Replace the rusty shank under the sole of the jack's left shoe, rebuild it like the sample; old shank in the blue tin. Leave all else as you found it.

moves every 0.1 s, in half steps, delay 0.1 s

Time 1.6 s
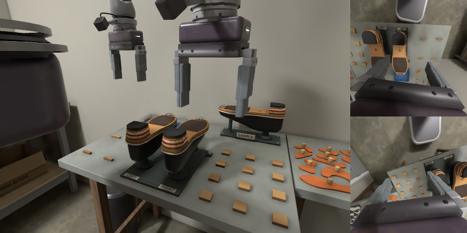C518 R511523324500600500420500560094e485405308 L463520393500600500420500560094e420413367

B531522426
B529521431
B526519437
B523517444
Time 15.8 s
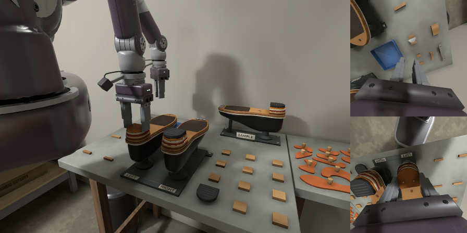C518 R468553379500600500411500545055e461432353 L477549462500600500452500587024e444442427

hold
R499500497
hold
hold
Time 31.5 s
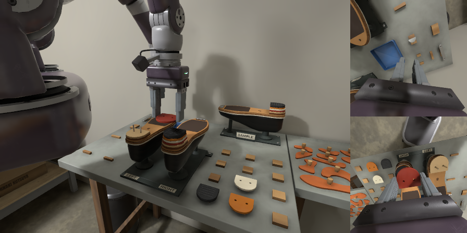C518 R494541365499600500411499545059e474424337 L478549462500600500452500587024e444443427

R594510448
R594518448
R594526448501500498500
R590534449
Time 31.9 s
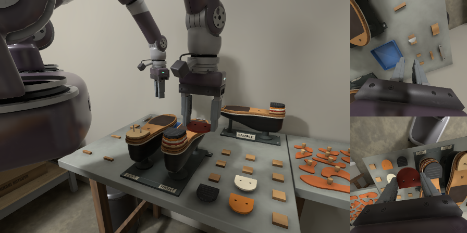C518 R514544354499600500411499545059e486426332 L477549462500600500452500587024e444442427

R585544451
R582550454
R579556456
R577562455
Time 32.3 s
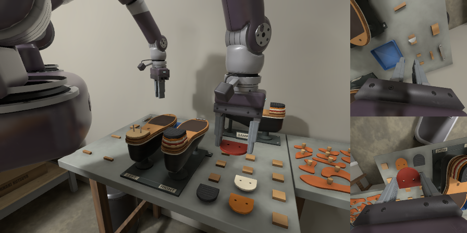C518 R534555343499600500411499545059e503438327 L478549462500600501452500587024e444442427

R576564457
R574566458
R566572462
R556582467
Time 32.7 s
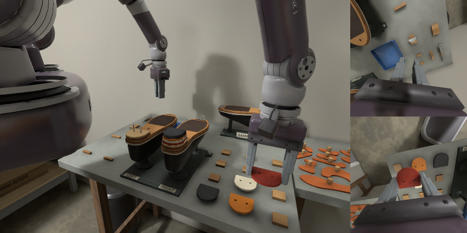C518 R548567335498600500411498545059e513448324 L478549462500600501452500587024e444442427

R539588477
R521586486e536578499 Le502504501
R509566492
R501544496
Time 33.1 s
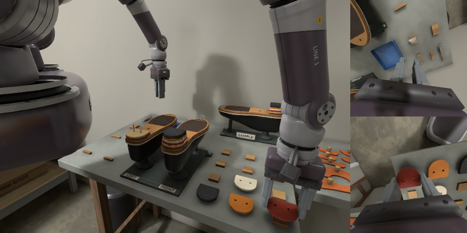C518 R556586330499600500411499545059e523468322 L478549462500600500452500587024e444442427

R496520499
R496506499
hold
hold
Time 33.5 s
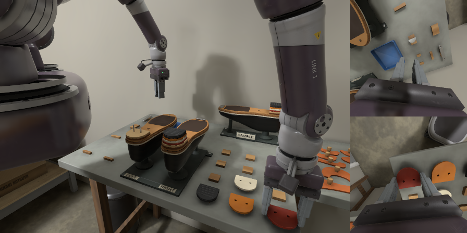C518 R556588330500600500411500545059e523470322 L477549462500600500452500587024e444442427

R496506499500500500512
hold
hold
hold
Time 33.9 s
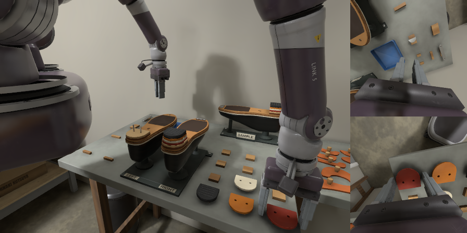C518 R555589330499600500411499545071e523471322 L478549462500600500452500587024e444443427

R498490499
R498478499
R496454501
R490426505
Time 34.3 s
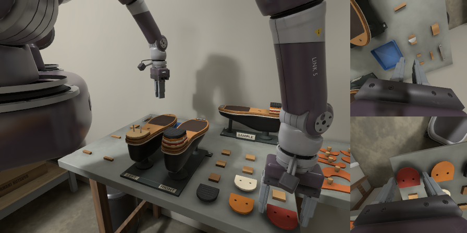C518 R555586330499600500411499545071e523469322 L478549462500600501452500587024e444442427

R475410513500500500505
R455410523
R435416532
R425424539
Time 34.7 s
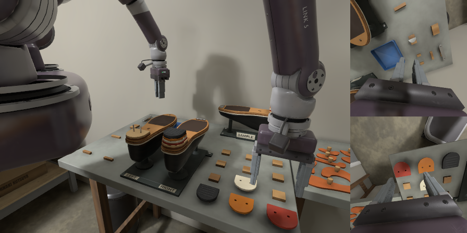C518 R549568334500600500411500545076e517453323 L478549462500600500452500587024e444442427

R420430542
R418434541
R415438542
R413442544
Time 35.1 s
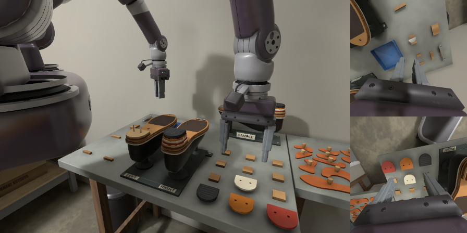C518 R532554343501600500411501545076e504437328 L478549462500600500452500587024e444443427

R410450545
R405458548
R403468549
R400476550
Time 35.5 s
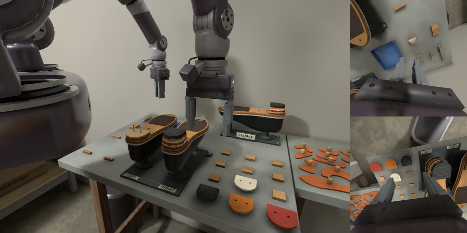C518 R511543355501600500411501545076e485425333 L477549462500600500452500587024e444443427

R400486550
R400492550
R400494550
R398496550
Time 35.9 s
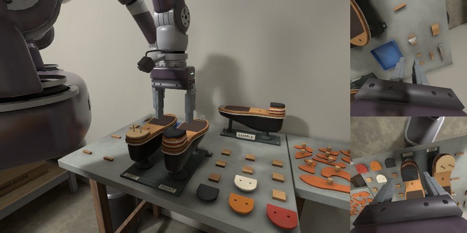C518 R493541365501600500411501545076e476423337 L477549462500600500452500587024e444443427

R398502550
R401512548
R418532539499500502500
R446556525
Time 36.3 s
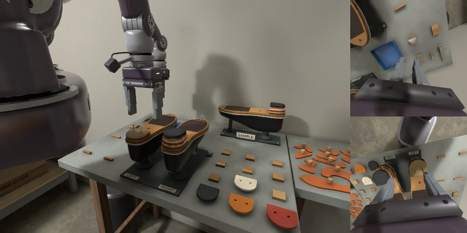C518 R473543376501600500411501545076e464424344 L477549462500600500452500587024e444443427

R473566512
R491562503
R496542499
R499520497
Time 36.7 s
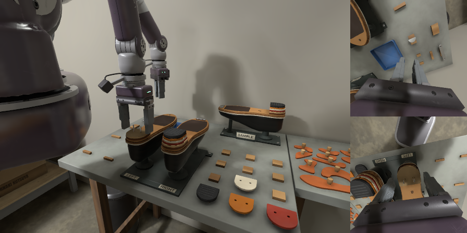C518 R468556379500600499411500545076e462433354 L478549462500600500452500587024e444443427

hold
hold
R499498497
hold
R499498497500500500460
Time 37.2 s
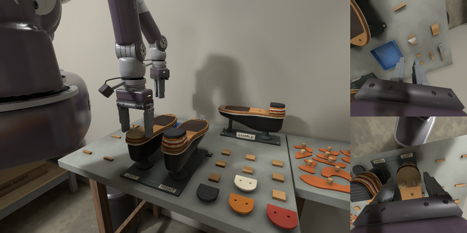C518 R468557379500600500411500545076e462435355 L477549462500600500452500587024e444443427

R499498497500500500460
R499500497500500500460
R499500497502500501490
R499500497502500501490
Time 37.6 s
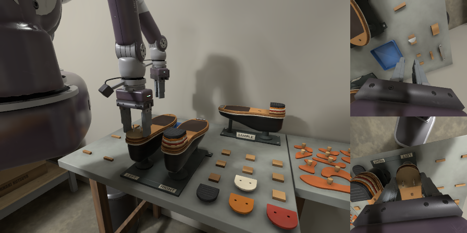C518 R468557379500600500411500545061e462435355 L477549462500600500452500587024e444443427

R501500498500500500490
hold
hold
hold
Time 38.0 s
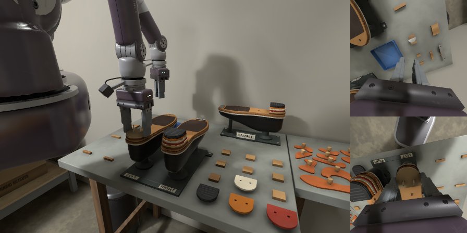C518 R468557380500600500411500545061e462435355 L477549462500600500452500587024e444443427

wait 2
R499486497
R499472497
R498452499
R504440499
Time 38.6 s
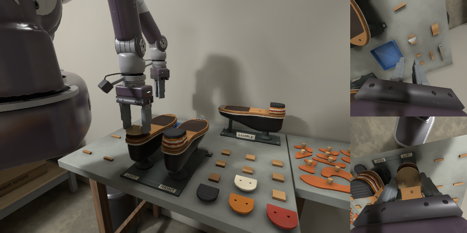C518 R468554379500600500411500545061e462433354 L478549462500600500452500587024e444443427

R526436491
R554444481
R580466473
R596488467
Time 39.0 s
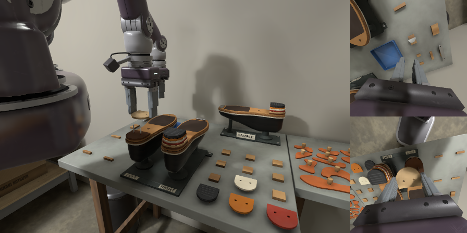C518 R475541377499600500411499545061e463425345 L477549462500600500452500587024e444443427

R604500468
R604502468
R604502468
R604504468
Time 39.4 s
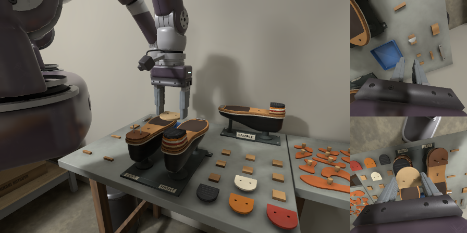C518 R497541370499600500411499545061e475425340 L478549462500600500452500587024e444443427

R603510467501500498500
R603518467
R603526467
R600534469
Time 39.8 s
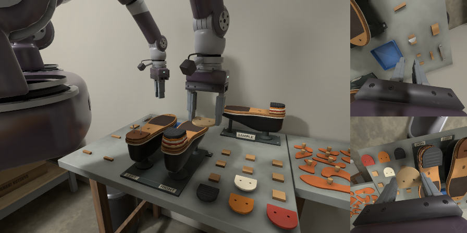C518 R519544363498600500411499545061e488429337 L477549462500600500452500587024e444443427

R596542469
R593550471
R588558473
R584562472
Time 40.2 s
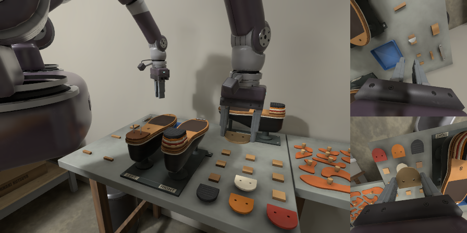C518 R539553357498600500411499545061e502439335 L478549462500600501452500587024e444442427

R584564474
R582566473
R575572475
R565582479
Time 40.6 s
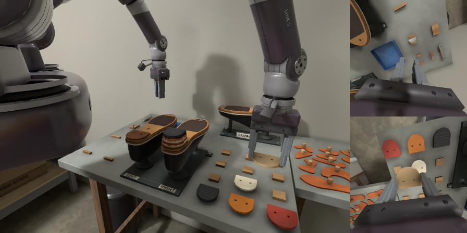C518 R556567352498600500411499545061e514455333 L478549462500600501452500587024e444442427

R545588485
R524588491
R510568495
R501542496
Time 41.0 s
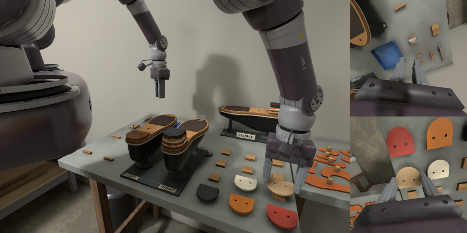C518 R565585349499600500411499545061e522474332 L478549462500600501452500587024e444442426

R499520497
hold
hold
hold
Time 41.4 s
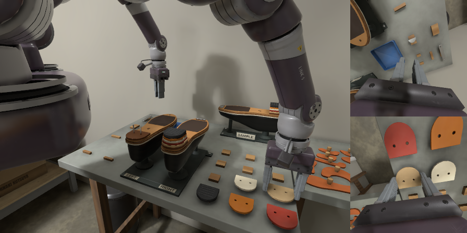C518 R565587349500600500411500545061e522479331 L477549462500600501452500587024e444442427

R496508499500498500512
hold
hold
hold
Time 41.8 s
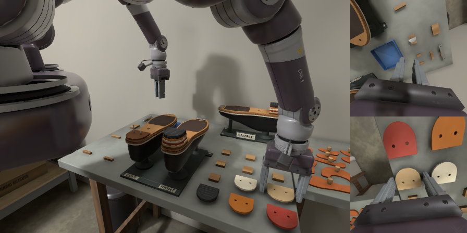C518 R565589349500600500410500544073e522480332 L478549462500600500452500587024e444443427

R497490497
R497478497
R494454500
R488426505
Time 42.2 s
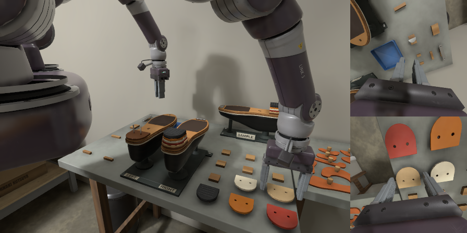C518 R565586349500600500410500544073e522478331 L478549462500600501452500587024e444442427

R472408508500500500505
R450408513
R429416519
R417424524
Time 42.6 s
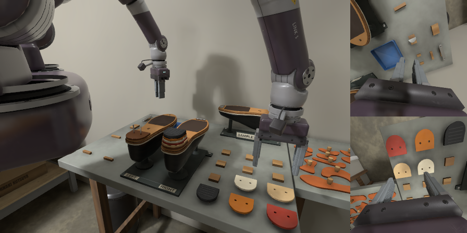C518 R557568351501600500410500544078e517460332 L478549462500600500452500587024e444442427

R411430524
R409434524
R408438525
R404442526
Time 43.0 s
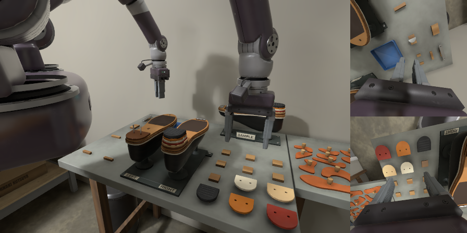C518 R539554357501600500410501544078e505443335 L478549462500600500452500587024e444443427

R400448525
R397458526
R395468528
R392478529
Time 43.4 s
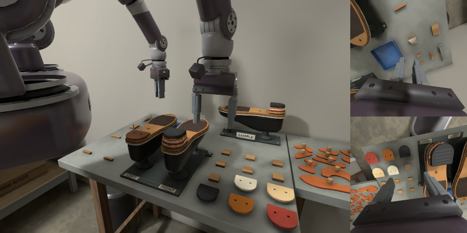C518 R518544363501600500410501544078e490431336 L477549462500600500452500587024e444443427

R390486530
R390492530
R388494530
R388496528
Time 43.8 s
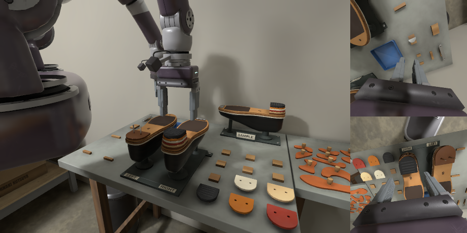C518 R496541371501600500410501544078e477426339 L477549462500600500452500587024e444443427

R390502528
R393512527
R411532524499502502500
R441556515
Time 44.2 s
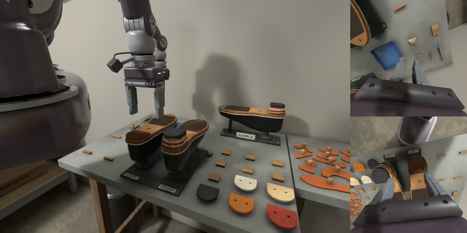C518 R474543377501600500410501544078e464425344 L477549462500600500452500587024e444443427

R468564507
R487556500
R497540497
R499528497
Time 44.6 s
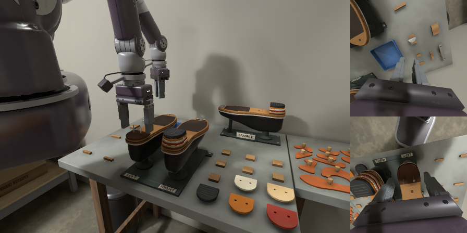C518 R468555379500600499411500545078e461433353 L478549462500600500452500587024e444443427

R499518497
hold
R499502497
hold
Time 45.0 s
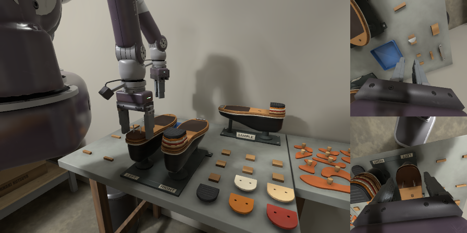C518 R468559379500600500411500545078e462437355 L477549462500600500452500587024e444443427

hold
R499498497500500500460
R499498497500500500460
R499498497500500500460
R501498498500500500490
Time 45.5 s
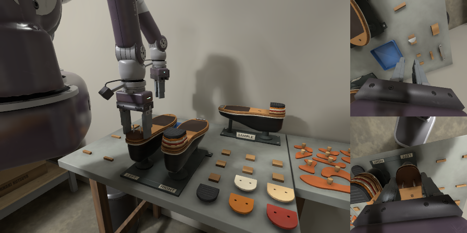C518 R468559379500600500411500545064e462437355 L477549462500600500452500587024e444443427

R501498498500500500490
R499498497502500501490
hold
R501500498500500500500
hold
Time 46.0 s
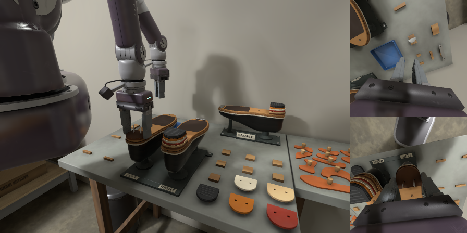C518 R468559379500600500411499545064e462437355 L477549462500600500452500587024e444443427

hold
R499498497
hold
hold
R499484497
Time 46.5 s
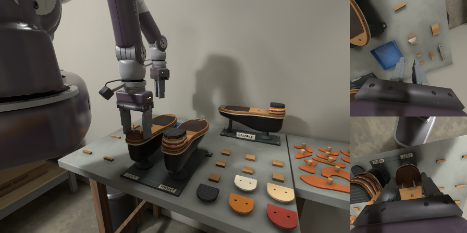C518 R468559379500600500411500545064e462437355 L477549462500600500452500587024e444443427

R501466498
R501446498
R504434499
R527432500
